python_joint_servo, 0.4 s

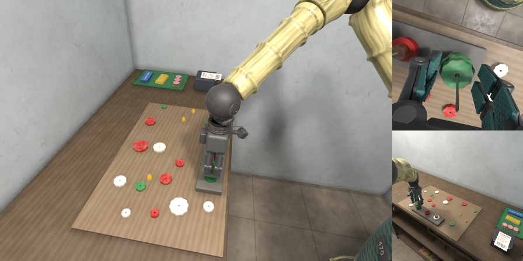R joints 136 27 46 115 -57 -60 47, 640 -70 98, 0 0 -100, -28 96 0, 59. Torso joints 543. Camera 519 374 607, 30 -71 -64, -90 -43 5
arm.servo_j([2.372, 0.472, 0.797, 2.015, -1.000, -1.043, 0.821])
arm.gripper.move(0.059)
torso.move(0.543)

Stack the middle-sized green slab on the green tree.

arm.servo_j([2.361, 0.464, 0.821, 1.925, -0.964, -1.099, 0.758])
arm.gripper.move(0.051)
